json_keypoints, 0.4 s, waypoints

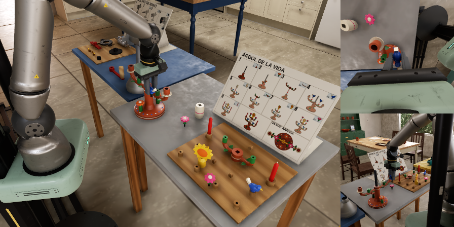R 399 216 980, -3 6 -100, -85 -53 -1, 21. Base. Camera 372 -649 1514, 9 79 -60, 99 -12 -1
{"arm": {"points": [402.2, 209.6, 1100.0, 416.5, 227.1, 980.4, 381.6, 205.4, 980.1]}, "base": [0.0, 0.0, 0.000]}

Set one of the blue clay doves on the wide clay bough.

{"arm": {"points": [428.3, 261.9, 1113.2, 440.6, 278.4, 993.6, 409.5, 258.7, 993.3]}, "base": [-0.1, 0.1, 0.000]}
